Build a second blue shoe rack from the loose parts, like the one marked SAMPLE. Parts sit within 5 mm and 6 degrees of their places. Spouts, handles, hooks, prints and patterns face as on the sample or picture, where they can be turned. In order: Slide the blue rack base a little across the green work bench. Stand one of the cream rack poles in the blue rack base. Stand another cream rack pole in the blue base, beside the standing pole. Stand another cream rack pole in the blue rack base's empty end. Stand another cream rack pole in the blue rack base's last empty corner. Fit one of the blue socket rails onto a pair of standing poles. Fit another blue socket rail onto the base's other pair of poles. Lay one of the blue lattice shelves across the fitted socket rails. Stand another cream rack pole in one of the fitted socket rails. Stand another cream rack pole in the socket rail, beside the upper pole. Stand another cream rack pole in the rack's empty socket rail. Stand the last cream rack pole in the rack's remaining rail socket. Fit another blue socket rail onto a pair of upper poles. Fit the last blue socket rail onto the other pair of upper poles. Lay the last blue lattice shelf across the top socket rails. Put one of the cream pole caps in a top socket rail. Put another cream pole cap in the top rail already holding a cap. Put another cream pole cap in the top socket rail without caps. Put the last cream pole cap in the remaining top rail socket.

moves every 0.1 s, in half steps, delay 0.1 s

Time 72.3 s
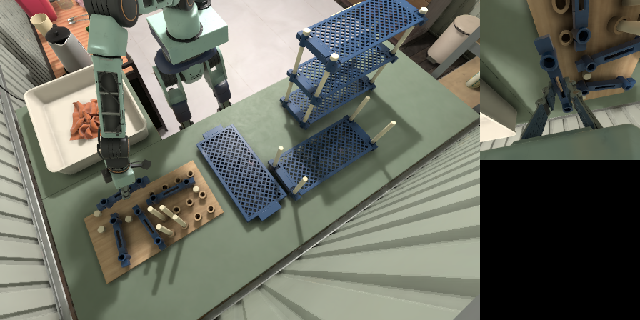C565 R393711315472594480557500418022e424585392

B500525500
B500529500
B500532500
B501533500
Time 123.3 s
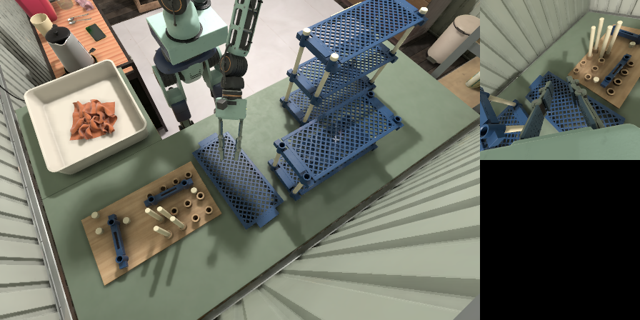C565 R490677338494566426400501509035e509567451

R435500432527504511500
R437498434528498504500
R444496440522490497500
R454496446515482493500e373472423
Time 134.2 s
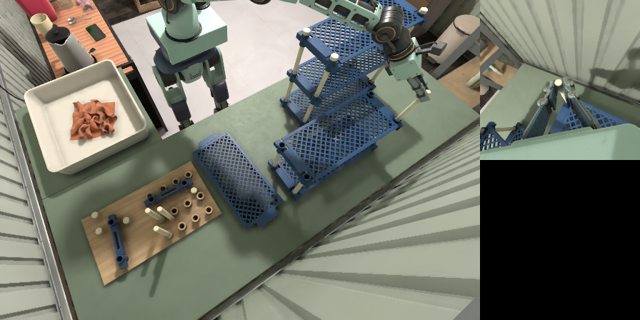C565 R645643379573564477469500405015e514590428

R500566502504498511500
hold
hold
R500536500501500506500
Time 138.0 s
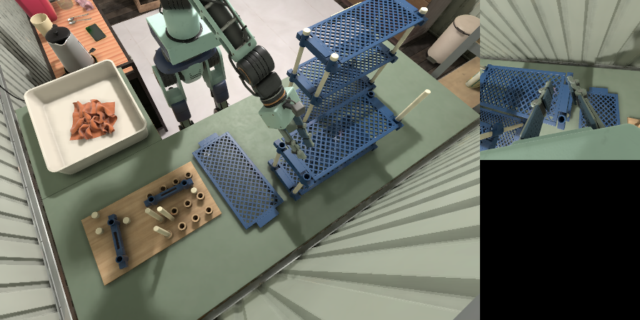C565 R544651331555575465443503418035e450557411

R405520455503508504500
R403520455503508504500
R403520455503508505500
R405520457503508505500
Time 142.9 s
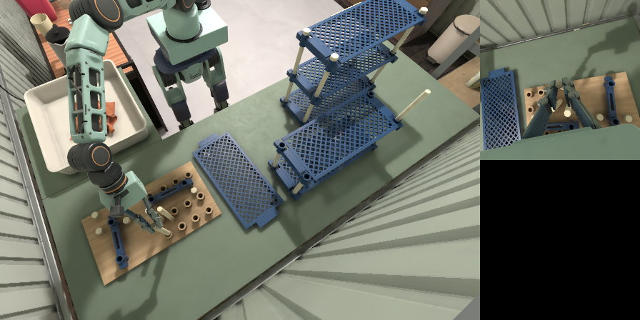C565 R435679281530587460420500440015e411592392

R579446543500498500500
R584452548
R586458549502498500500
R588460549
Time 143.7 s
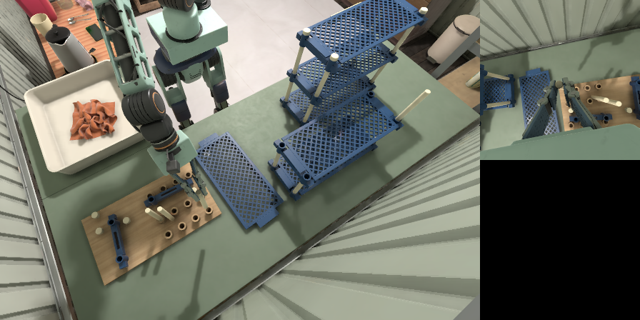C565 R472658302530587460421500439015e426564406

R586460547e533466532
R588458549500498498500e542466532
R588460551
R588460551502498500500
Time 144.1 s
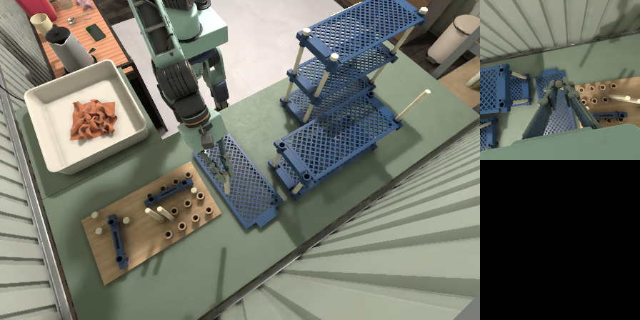C565 R491649313532586460422500438015e435555413

R586462551
R588464551500498500500
R588468551
R587470553500498500500
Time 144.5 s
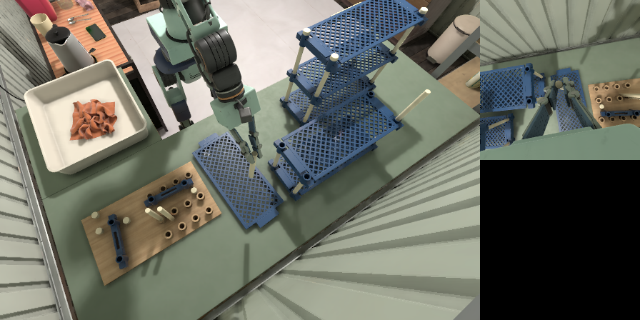C565 R511641324532586461422500437015e445549421

R587474555
R587474555
R588476557500498500500
R588478557
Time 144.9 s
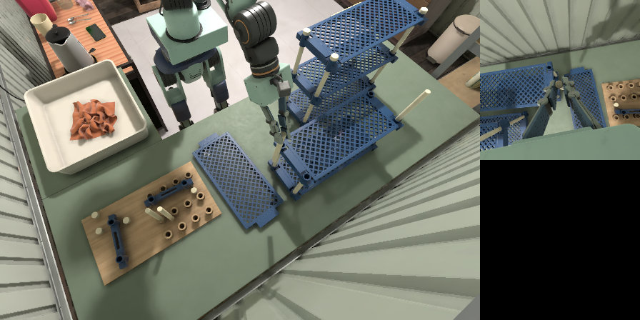C565 R530635336532586461423500436015e454546427

R588484559
R589486561
R589486561500498498500
R589488561
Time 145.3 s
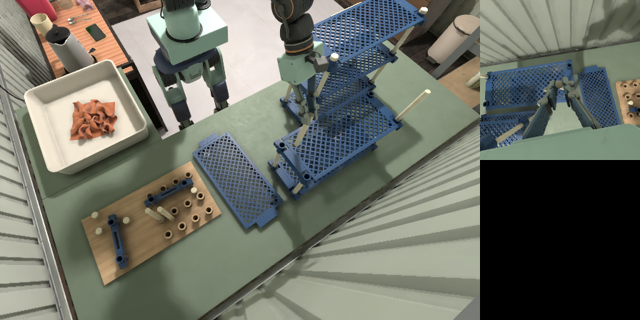C565 R550631350532586461423500436015e463546432

R587494561502498500500e538510504
R589494565e542512503
R589496565500498500500e547514509
R587498565e549516510
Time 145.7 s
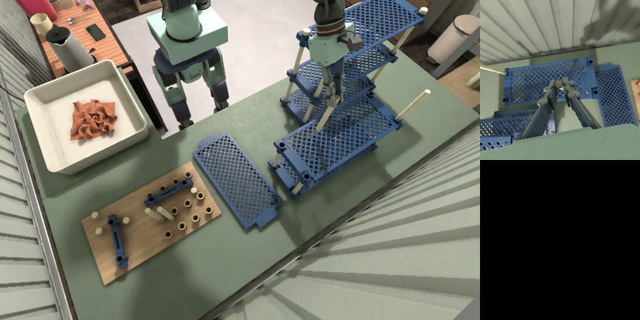C565 R569630364533587462424501435015e472548434

R587498565500498498500
R585498564
R585498564
R585498564
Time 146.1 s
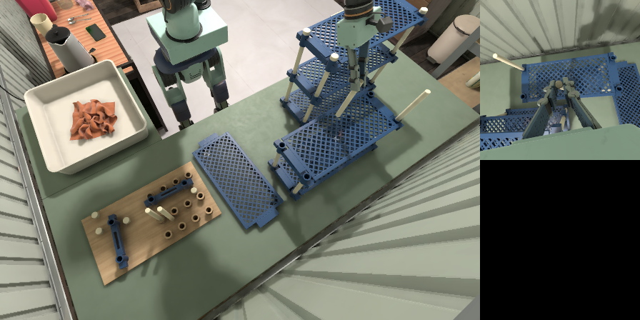C565 R588629378533587463425501434015e483552436

R587498563500498500500
R587498565
R585500564498498498500
R585500564
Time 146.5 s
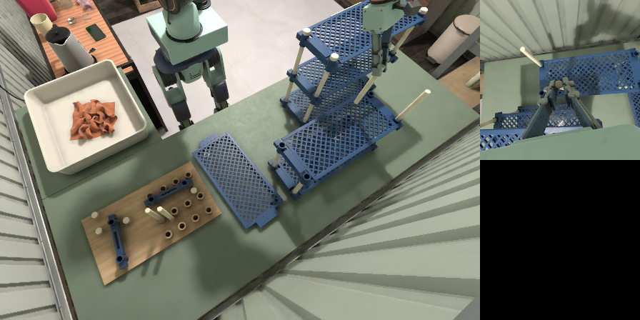C565 R607629393533587463425500434015e497560440

R587506563
R582514558
R560522542
R534524526
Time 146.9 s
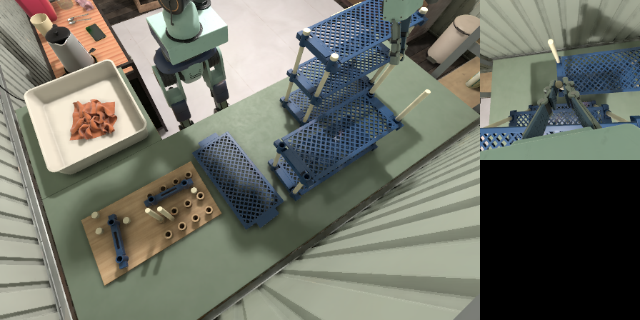C565 R625631406533587463426500433015e514575446

R514514509
hold
hold
hold
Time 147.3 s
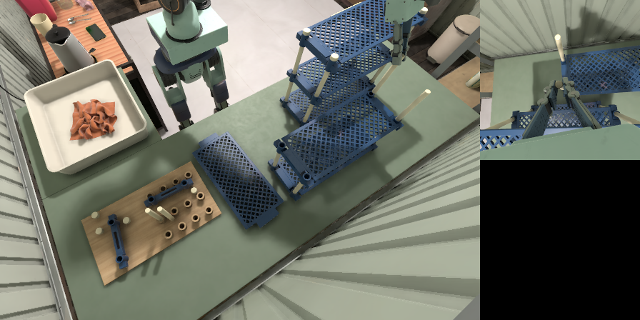C565 R628634408534586462426500433015e518580449

R498512500
R496522501
R498522500
R500518500502500502500
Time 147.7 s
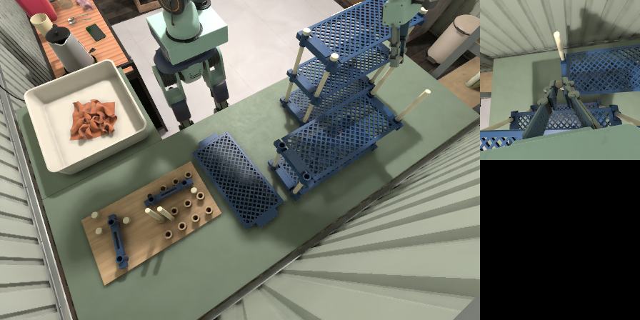C565 R627637408534586462426500433015e517579448

R500524500
R502538500500500502500
R500538500
R500536498
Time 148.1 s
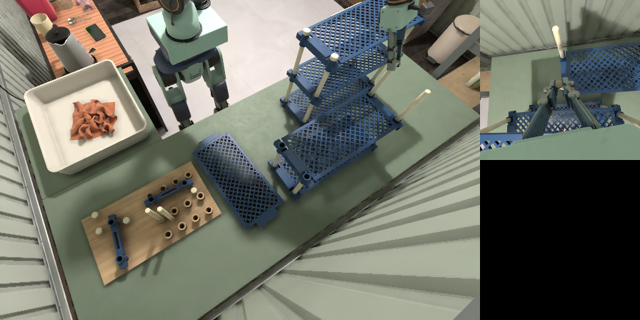C565 R628641408534587463426500433015e517580448

R500532498501500504500
R500534498
hold
R502536498503500505500
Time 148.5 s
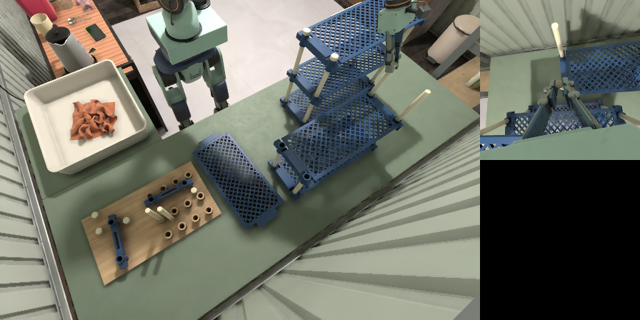C565 R627643409534586463426500433015e518580448

hold
hold
R500520500501500504500
R500506500500500500515
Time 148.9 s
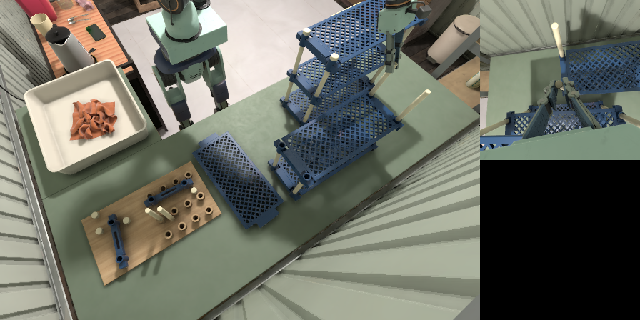C565 R628643408534586463426500433015e518581448

R500504498
hold
hold
hold
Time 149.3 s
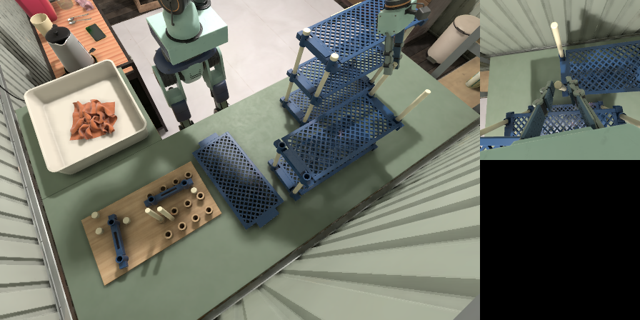C565 R628643408534586463426501433030e517579448

hold
R500484500
R500468500
R498454500
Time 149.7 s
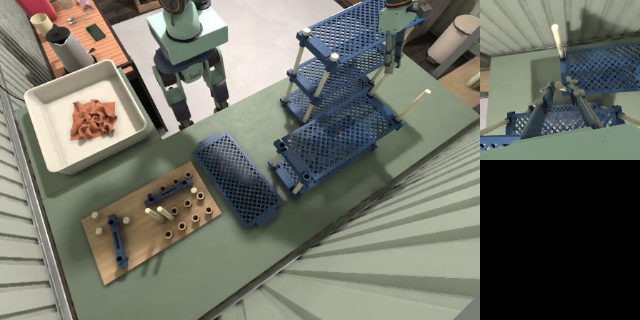C565 R628641408534586463426501433030e517579448

R495452497
R474462485500504500500
R451480472500506500500e457448479
R427496456500512500500
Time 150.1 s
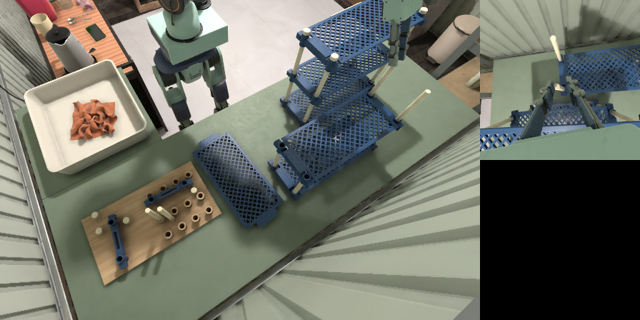C565 R624632406533586462425500434030e515576448

R411510447500518500505
R407518446500524500500
R407520446500526502500
R409522446500526502500
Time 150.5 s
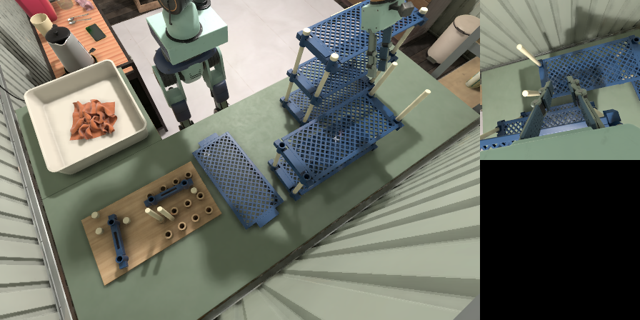C565 R605634395528586458416501446035e502562444

R406522444500528502500
R406522444500528502500
R407522446500528502500
R407522446500528502500
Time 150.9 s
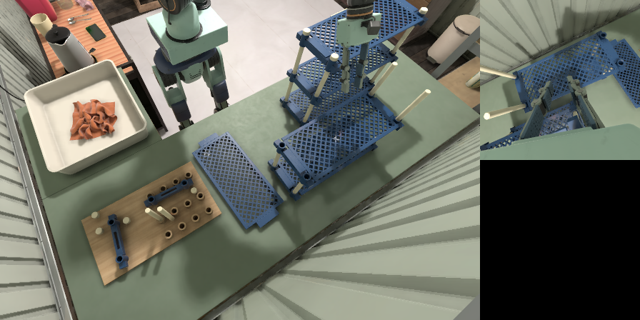C565 R584639383518586453407501464035e493555444

R409522446500528500500
R407522446500528500500
R407522446500526502500
R409520448500526502500e476492485
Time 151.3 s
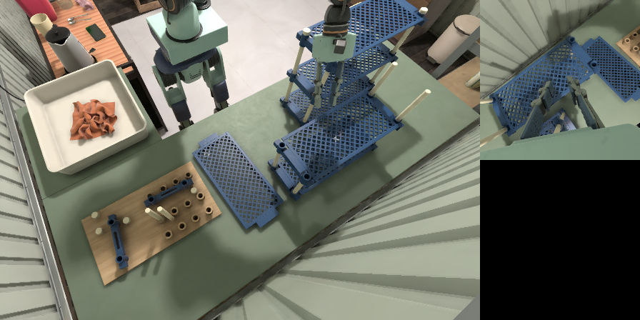C565 R564644370509586450401501485035e486551443

R409520446500528500500
R409522446500528500500
R409522448500526502500
R407522446500526502500
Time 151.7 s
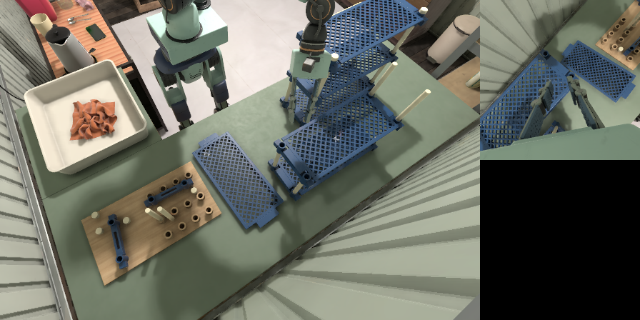C565 R544649358498586450400501505035e482549440

R406522444500528500500
R409522446500528500500
R409522448500526502500
R407520446500528500500
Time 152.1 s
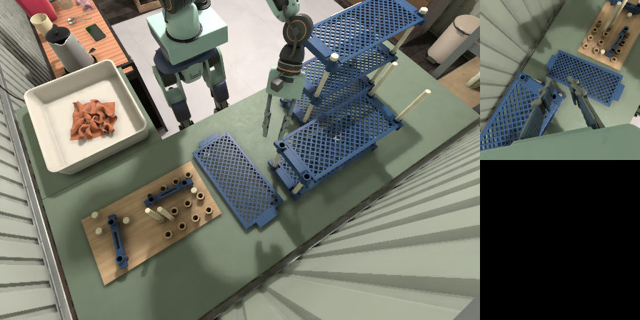C565 R524654346488587452403501525035e479550436

R407520446500528500500
R409522446500526500500
R409522446498526500500
R409520448498526500500
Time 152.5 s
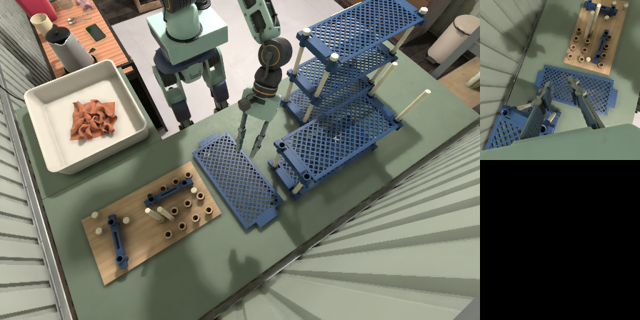C565 R503659334478587455411501545035e477552430

R410520450500526502500
R407522446500528502500e486524454
R409522446498526500500
R409522448500526500500
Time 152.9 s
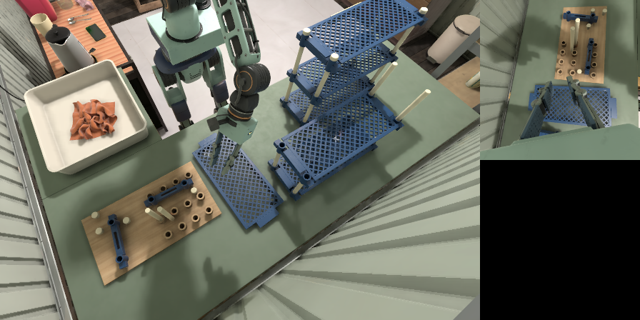C565 R482663322469587461422500562035e475557421

R407520448500528500500
R409522446498526500500
R409522448498526500500
R412522449498526500500
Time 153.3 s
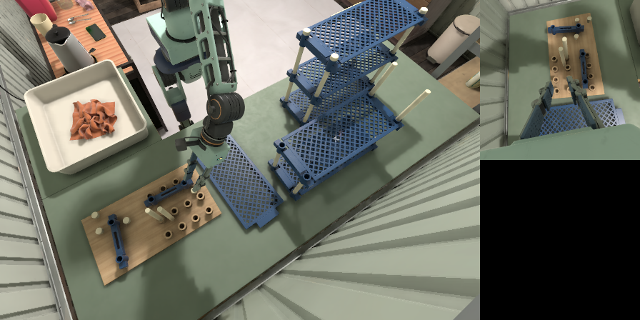C565 R462668310461587468436500577035e472565410

R411522447500524500500
R411528447500522500500
R416534452498516500500
R440536466498508500500
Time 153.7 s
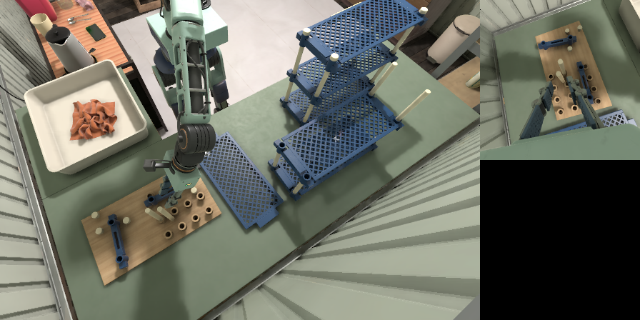C565 R442674299456587476451500587035e466577398

R467530480498504500500
R488516492
hold
R500500500
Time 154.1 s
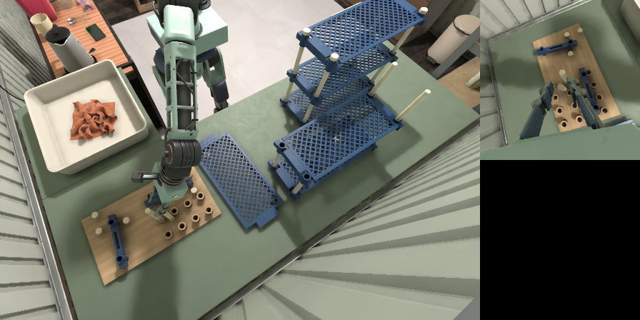C565 R436679295456587477454500589035e462584392

hold
R502504500
R502516500
R502532498
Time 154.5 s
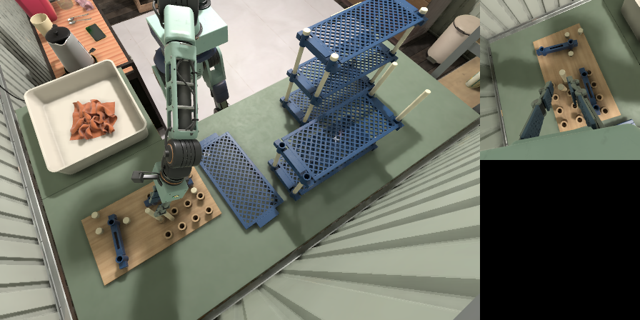C565 R436680295456586476454501589035e462584392

R502546498e496522489
R502550500
R500536500
R500518500
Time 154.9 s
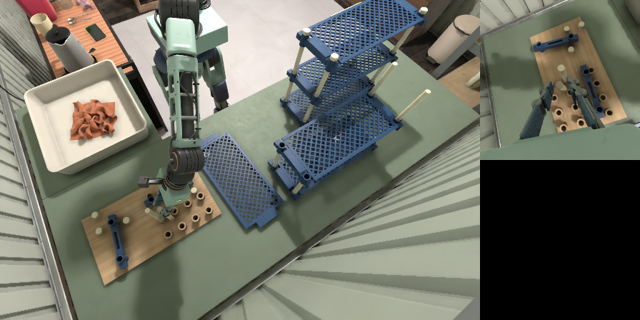C565 R436690295455586477454500589035e462589390

R500508500
hold
hold
R500498500500498500465
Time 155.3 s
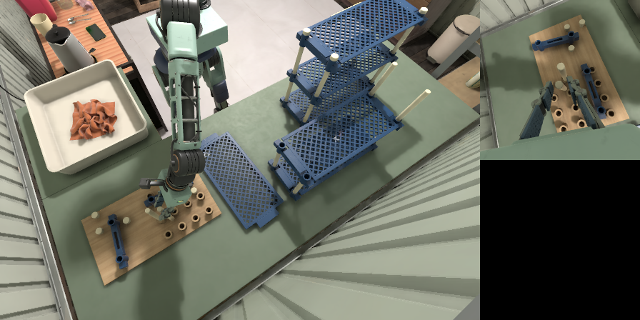C565 R436691295455586477454500589035e462591389

hold
R500500500
hold
hold
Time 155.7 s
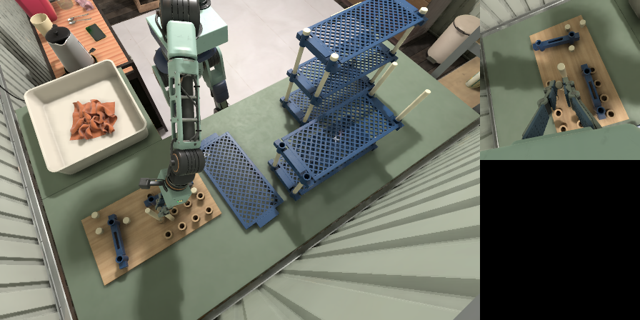C565 R436691295456586476453500588016e462590389

hold
hold
hold
R500486500
R500468500
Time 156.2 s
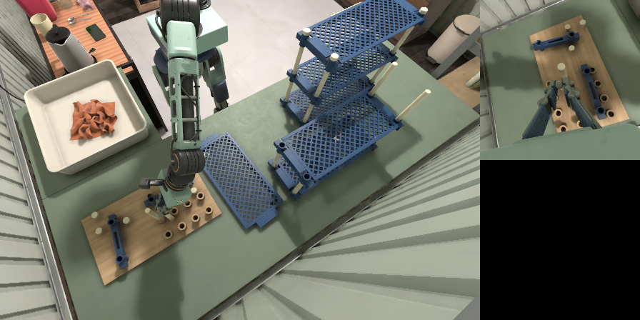C565 R436691295456586476453500588015e462590389

R502448502
R511438504
R539436508500492500500
R566440515500482500500
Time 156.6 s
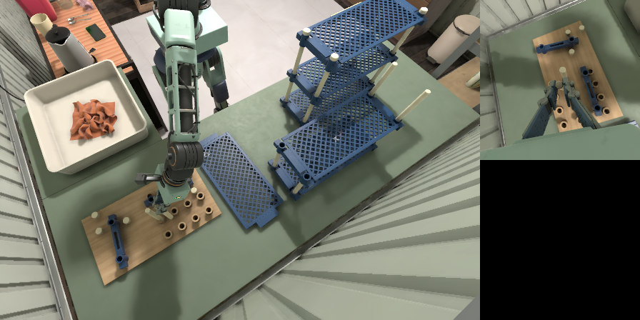C565 R437681295456586476453501588015e462584392

R588446518500476500500
R592454521500476500500
R594460521500474500500
R596460521502472500500
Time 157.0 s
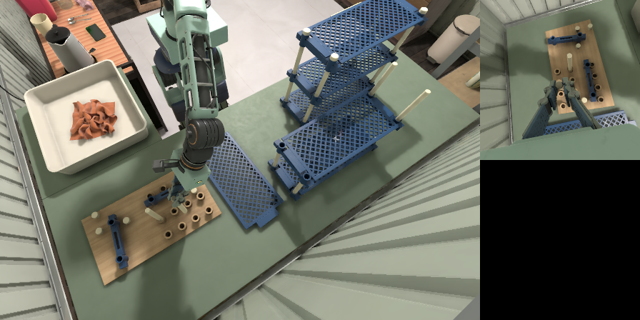C565 R454669299461586469439501580015e468574400

R599462522502472500500
R597462522500472500500
R596462521500472500500
R594462521500474500500
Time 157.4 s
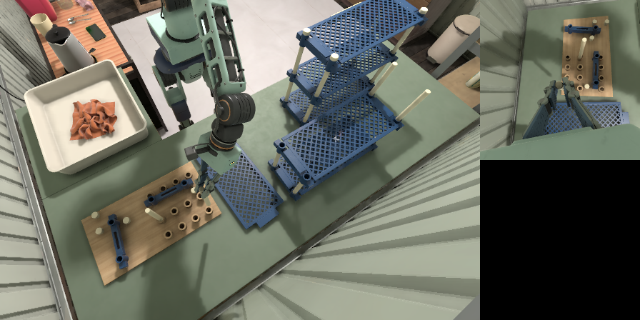C565 R476660304468586461424501565015e473566408

R596464521500474500500e509486523
R599462522500472500500e508486521
R594462521502472500500
R598460520502472500500
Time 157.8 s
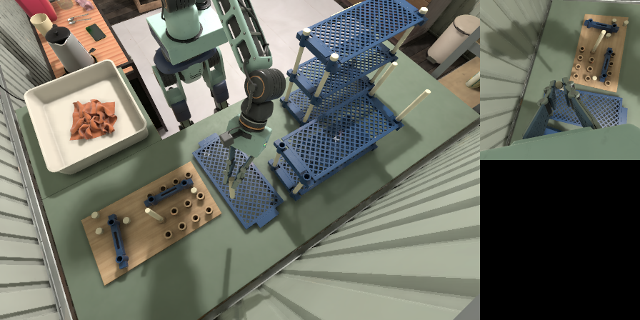C565 R497652309476586455412500547015e476563414

R599462522500472500500
R597464522500472500500
R597462522500472500500
R596462521500472498500
